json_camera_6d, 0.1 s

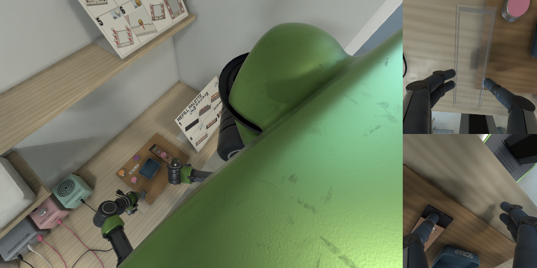R -150 233 936, -10 50 86, 16 86 -49, 112, tips 0 -67 144, 12 62 147, -12 62 147. L -336 370 837, -1 47 88, 60 -70 38, 49, tips 0 33 144, 12 -34 146, -12 -34 146. Base. Camera 969, 0 -47 -88
{"right": {"position": [-0.150, 0.233, 0.936], "rotation": [0.981, -0.092, 0.168, 0.164, 0.858, -0.486], "gripper": 0.112, "thumb": [0.000, -0.067, 0.144], "index": [0.012, 0.062, 0.147], "middle": [-0.012, 0.062, 0.147]}, "left": {"position": [-0.336, 0.370, 0.837], "rotation": [-0.800, -0.535, 0.272, 0.600, -0.702, 0.384], "gripper": 0.049, "thumb": [0.000, 0.033, 0.144], "index": [0.012, -0.034, 0.146], "middle": [-0.012, -0.034, 0.146]}, "base": [0.000, 0.000, 0.000]}

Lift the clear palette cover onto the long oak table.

{"right": {"position": [-0.148, 0.238, 0.942], "rotation": [0.982, -0.093, 0.164, 0.167, 0.835, -0.524], "gripper": 0.097, "thumb": [0.000, -0.058, 0.147], "index": [0.012, 0.063, 0.147], "middle": [-0.012, 0.063, 0.147]}, "left": {"position": [-0.354, 0.417, 0.829], "rotation": [-0.797, -0.536, 0.278, 0.604, -0.693, 0.394], "gripper": 0.035, "thumb": [0.000, 0.001, 0.133], "index": [0.012, -0.006, 0.138], "middle": [-0.012, -0.006, 0.139]}, "base": [0.000, 0.000, 0.000]}
